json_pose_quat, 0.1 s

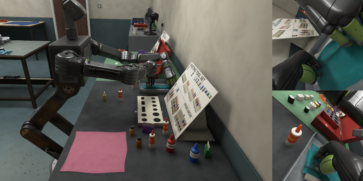R 489 166 23, 6 0 -100, 1 100 0, 7, tips 15 36 124, 21 58 125, 4 58 125, -12 59 122, -27 61 109. L 660 166 26, 34 1 -94, 1 100 1, 8, tips 15 -35 124, 21 -58 125, 4 -58 125, -12 -58 122, -28 -61 109. Base. Camera 367 -1126 620, 2 90 -44, 100 -2 2
{"right": {"position": [0.489, 0.166, 0.023], "rotation": [0.028, 0.004, 1.000, 0.000], "gripper": 0.007, "thumb": [0.015, 0.036, 0.124], "index": [0.021, 0.058, 0.125], "middle": [0.004, 0.058, 0.125], "ring": [-0.012, 0.059, 0.122], "little": [-0.027, 0.061, 0.109]}, "left": {"position": [0.660, 0.166, 0.026], "rotation": [0.174, 0.004, 0.985, 0.004], "gripper": 0.008, "thumb": [0.015, -0.035, 0.124], "index": [0.021, -0.058, 0.125], "middle": [0.004, -0.058, 0.125], "ring": [-0.012, -0.058, 0.122], "little": [-0.028, -0.061, 0.109]}, "base": [0.000, 0.000, 0.000]}

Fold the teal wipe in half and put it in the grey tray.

{"right": {"position": [0.489, 0.161, 0.022], "gripper": 0.008, "thumb": [0.015, 0.035, 0.124], "ring": [-0.013, 0.059, 0.122]}, "left": {"position": [0.661, 0.162, 0.025]}}
